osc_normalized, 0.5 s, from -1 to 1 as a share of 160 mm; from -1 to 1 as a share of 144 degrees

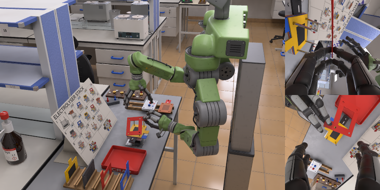R 445 -74 235, 0 0 -100, 82 57 0, 126, tips 18 -74 147, 18 74 147, -18 74 147, -18 -74 146. L 386 -36 172, 95 -31 7, 4 33 94, 0, tips 19 5 146, 18 -7 146, -18 -5 145, -18 5 145. Base. Camera -21 1324 1076, 26 -84 -48, -96 -28 -4

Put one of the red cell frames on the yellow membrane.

[0.000, 0.000, 0.000, 0.000, 0.000, 0.000, -1.00, 0.000, 0.000, 0.000, 0.000, 0.000, 0.000, 0.000, 0.000, 0.000, 0.000, 0.000, 0.000, -0.152, -0.290, -0.196, 0.111, -0.025, -0.071, 1.00, 0.000, 0.000, 0.000, 0.000, 0.000, 0.000, 0.000, 0.000, 0.000, 0.000, 0.000, 0.000, 0.000, 0.000, 0.000]
